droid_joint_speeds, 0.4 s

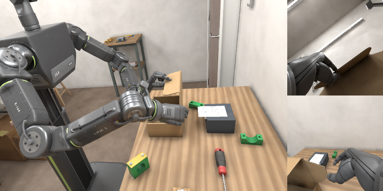R joints 36 36 -25 86 61 -54 41, 640 -197 193, 12 70 -71, 99 -17 0, 16, tips 13 19 105, 13 59 106, 5 37 62, -8 34 56, -18 33 50. L joints 45 23 -85 85 -82 -73 122, 597 21 211, 98 -15 -9, -9 0 -100, 0, tips 13 -33 103, 14 -45 105, 5 -38 53, -8 -36 47, -18 -35 43. Torso joints 822. Base. Camera 673 -723 589, -23 83 -50, 97 17 -16

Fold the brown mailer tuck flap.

[0.00, 0.00, 0.00, 0.00, 0.00, 0.00, 0.00, 0.80, 0.000, 0.000, 0.000, 0.000, 0.000, 0.000, 0.000, 0.000, 0.000, 0.000, 0.000, 0.000, 0.000, 0.000, 0.000, -0.17, 0.19, 0.38, 0.63, 0.39, 0.42, -0.58, 1.00, -0.001, 0.022, 0.007, -0.007, -0.035, 0.016, 0.000, 0.000, 0.000, 0.000, 0.003, 0.001, -0.001, 0.003, 0.000, 0.000, 0.000, 0.000, 0.000]
